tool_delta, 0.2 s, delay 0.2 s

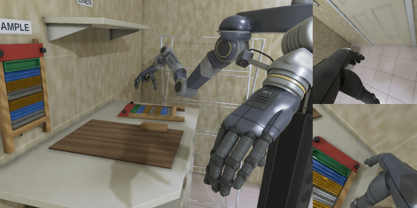R -51 297 1348, -1 100 1, -99 -1 13, 96, tips 15 -10 123, 23 103 125, 6 105 126, -10 40 65, -22 40 58. L 141 205 335, 0 100 0, 85 0 52, 96, tips 15 12 123, 21 -106 124, 4 -106 125, -13 -107 122, -28 -104 102. Base. Camera 426, 1 28 96, 100 -4 0

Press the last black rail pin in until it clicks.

R500464491501501499500t500499500i500502499m500501500r500500501l501499502 L500500500500500500500 B500500500
